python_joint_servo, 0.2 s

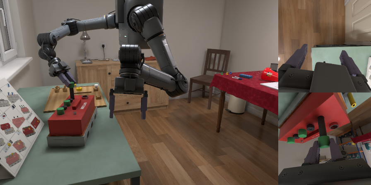R joints 82 16 -99 84 -58 36 29, 397 73 215, -51 52 -69, -72 -70 1, 30. L joints -25 17 41 134 46 -107 9, 221 595 227, 16 41 -90, 98 -19 9, 94. Torso joints 578. Base. Camera 380 1214 511, -29 -91 -31, -95 30 1
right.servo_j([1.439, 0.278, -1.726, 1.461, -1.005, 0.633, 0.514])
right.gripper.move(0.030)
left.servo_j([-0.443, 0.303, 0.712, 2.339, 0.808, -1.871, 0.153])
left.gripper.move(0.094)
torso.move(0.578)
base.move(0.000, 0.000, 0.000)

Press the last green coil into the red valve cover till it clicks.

right.servo_j([1.412, 0.266, -1.748, 1.429, -0.989, 0.624, 0.484])
right.gripper.move(0.000)
